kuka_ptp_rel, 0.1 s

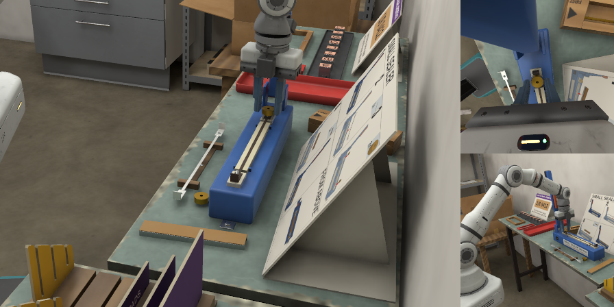R joints 7 45 76 0 60 -72, 702 -78 91, 0 0 -100, 90 -43 -1, 30. Torso joints 443. Base. Camera 506 -1198 592, 10 88 -47, 100 -9 4

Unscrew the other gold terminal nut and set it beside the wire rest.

PTP_REL {A1 -0.13, A2 -0.40, A3 0.70, A4 -0.07, A5 -0.76, A6 12.99}
